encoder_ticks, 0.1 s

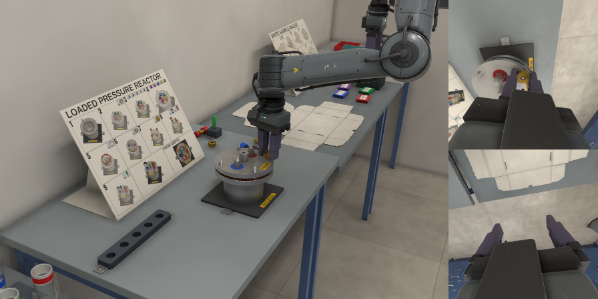R joints -40 12 -7 138 31 -98 -18, 200 -270 1099, 0 0 -100, 0 -100 0, 94. L joints -10 20 5 91 -69 -68 -42, 318 331 945, 0 0 -100, -95 30 0, 27. Torso joints 726. Base. Camera -117 1421 1510, 42 -80 -43, -88 -47 1
1591,2180,1965,3620,2405,934,1842,94,1930,2274,2105,3081,1268,1276,1572,27,726,0,0,2048

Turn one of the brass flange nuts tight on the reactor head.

1591,2181,1965,3620,2405,933,1843,94,1953,2360,2004,3078,1257,1348,1374,0,726,0,0,2048
